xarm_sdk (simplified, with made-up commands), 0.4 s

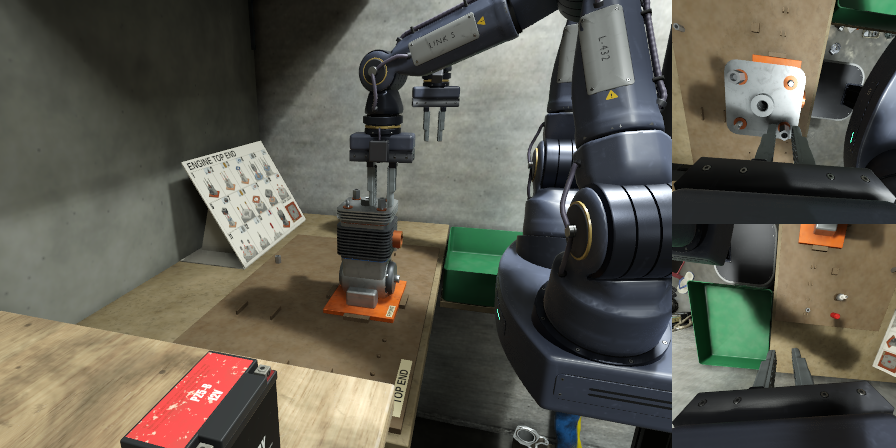R 340 -384 1111, 0 0 -100, 98 20 0, 21. L 395 -17 1036, 0 0 -100, -100 -4 0, 21. Base. Camera 242 742 1242, 29 -91 -31, -95 -30 -1
right.set_servo_cartesian([340.0, -383.8, 1111.2, -180.0, -0.1, 101.4])
right.set_gripper_position(166)
left.set_servo_cartesian([395.1, -17.4, 1036.2, 179.8, 0.2, -87.9])
left.set_gripper_position(163)
base.move(0.0, 0.0, 0.0)

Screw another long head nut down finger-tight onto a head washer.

right.set_servo_cartesian([340.1, -384.0, 1111.2, -180.0, 0.0, 101.4])
left.set_servo_cartesian([394.9, -17.3, 1036.6, 180.1, 0.2, -85.5])
left.set_gripper_position(1)
base.move(0.1, 0.0, 0.0)
